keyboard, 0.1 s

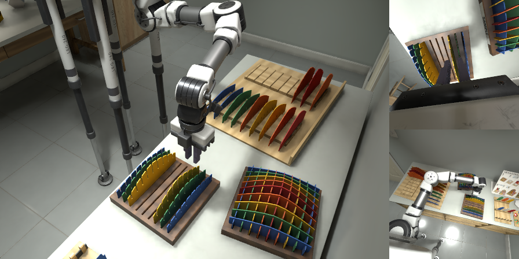R -2 649 565, 1 100 -1, 81 -1 -58, 18. Base. Camera 1631, 0 69 72, 100 -1 0

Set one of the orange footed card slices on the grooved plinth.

> d17 r1 w18
